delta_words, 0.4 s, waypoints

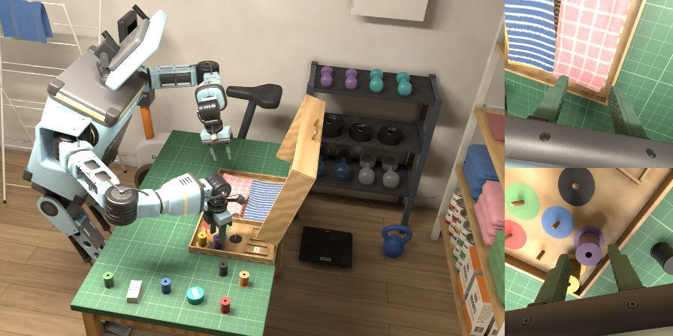R -66 1213 1327, 0 100 1, 58 1 -82, 46. L -66 1125 1680, 25 97 -4, -95 25 16, 50. Base. Camera 1280, 3 57 82, 100 -4 0

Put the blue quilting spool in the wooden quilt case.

R up 20 tipaway 0 L right 0 B500500500
